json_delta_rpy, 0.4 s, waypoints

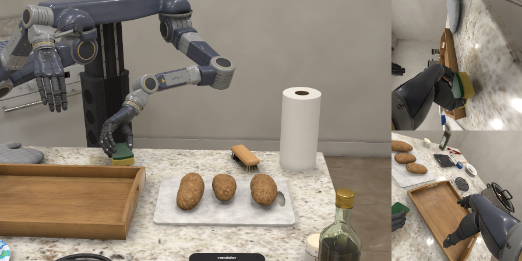R 380 -448 251, 1 1 -100, 95 -32 0, 96, tips 15 -12 123, 21 106 124, 4 106 125, -13 107 122, -28 104 102. L 399 -282 48, 60 -29 -75, 38 92 -5, 42, tips 15 -14 124, 21 -72 126, 4 -70 126, -12 -62 122, -28 -65 109. Camera 1719 -1094 761, -70 60 -39, 65 76 -1

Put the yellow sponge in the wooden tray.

{"right": {"position": {"x": -0.2, "y": 0.6, "z": 0.3}, "rotation": {"roll": -0.1, "pitch": -0.1, "yaw": 0.0}}, "left": {"position": {"x": -5.2, "y": -4.7, "z": 47.3}, "grip": 0.28, "thumb": {"thumb_x": 0.7, "thumb_y": -8.1, "thumb_z": -0.1}, "index": {"index_x": -0.1, "index_y": 3.7, "index_z": -0.6}, "middle": {"middle_x": 0.1, "middle_y": 4.2, "middle_z": -0.9}, "ring": {"ring_x": 0.0, "ring_y": -0.5, "ring_z": 0.0}, "little": {"little_x": 0.0, "little_y": -0.4, "little_z": 0.0}}}
